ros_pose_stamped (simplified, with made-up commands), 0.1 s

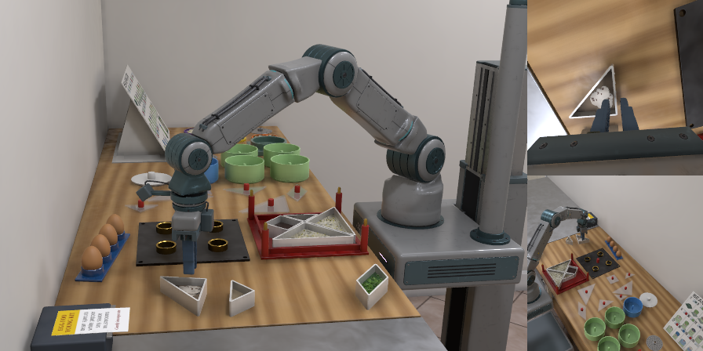R 622 290 60, 0 0 -100, -22 -98 0, 16. Base. Camera 672 1470 609, -15 -94 -30, -99 15 2
pose: {position: {x: 0.6221, y: 0.2897, z: 0.0596}, orientation: {x: -0.994, y: 0.111, z: -0.001, w: 0.001}}
gripper: {position: 0.0164}
base: {forward: 0.0000, left: 0.0000, turn_left: 0.000}

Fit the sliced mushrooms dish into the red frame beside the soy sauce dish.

pose: {position: {x: 0.6211, y: 0.2898, z: 0.0535}, orientation: {x: -0.993, y: 0.115, z: -0.001, w: 0.001}}
